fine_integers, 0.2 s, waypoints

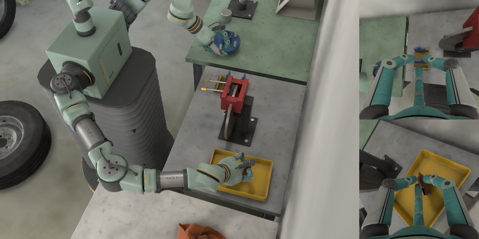R 684 -195 84, 34 64 -68, 16 -76 -63, 14, tips 0 -14 145, 14 10 147, -12 5 145. L 486 170 243, 60 20 -77, 47 -87 15, 22, tips 0 19 146, 16 -10 146, -17 -9 146. Base. Camera 765 -789 1217, -27 51 -82, 93 37 -7
68354,-19461,8429,-23791,-407,-4986,1366,0,-1404,14548,1401,1001,14679,-1220,511,14535,48605,16972,24295,-28221,-7969,-10456,2219,0,1914,14636,1613,-983,14613,-1676,-948,14640,0,0,0

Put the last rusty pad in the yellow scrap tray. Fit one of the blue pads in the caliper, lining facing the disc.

68232,-19650,8752,-23797,-406,-4977,2292,0,-1882,14582,1756,1044,14695,-1652,896,14609,48749,17677,23468,-27252,-9722,-9841,2263,0,1924,14636,1639,-1009,14627,-1672,-959,14649,-1,-6,-3
